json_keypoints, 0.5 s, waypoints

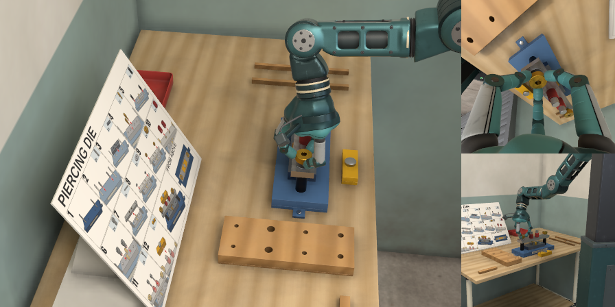R 477 247 917, 15 -10 -98, 84 -52 18, 26, tips 0 -22 151, 18 10 151, -19 11 151. Base. Camera -71 1180 1849, 46 -60 -66, -79 -62 0
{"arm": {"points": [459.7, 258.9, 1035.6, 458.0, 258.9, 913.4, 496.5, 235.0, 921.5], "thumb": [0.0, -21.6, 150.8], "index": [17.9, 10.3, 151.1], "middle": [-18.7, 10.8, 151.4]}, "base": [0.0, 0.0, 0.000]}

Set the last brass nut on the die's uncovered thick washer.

{"arm": {"points": [481.5, 267.6, 1033.5, 480.6, 261.8, 912.7, 474.1, 232.0, 918.1], "thumb": [0.0, -15.6, 148.2], "index": [8.5, 5.4, 146.7], "middle": [-9.2, 4.8, 146.4]}}
